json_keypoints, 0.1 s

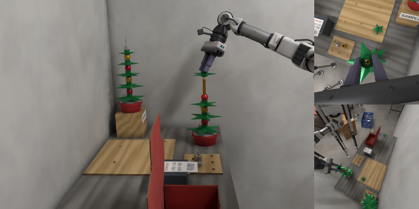R 827 -118 326, 15 48 -87, 95 -30 0, 25. Base. Camera -64 919 512, 74 -63 -24, -66 -75 -4
{"arm": {"points": [809.0, -175.1, 430.0, 806.0, -111.1, 326.0, 848.6, -124.7, 326.0]}, "base": [0.0, 0.0, 0.000]}

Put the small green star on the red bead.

{"arm": {"points": [809.1, -174.8, 424.1, 810.1, -112.5, 320.0, 844.4, -123.3, 320.0]}, "base": [0.1, 0.0, 0.000]}
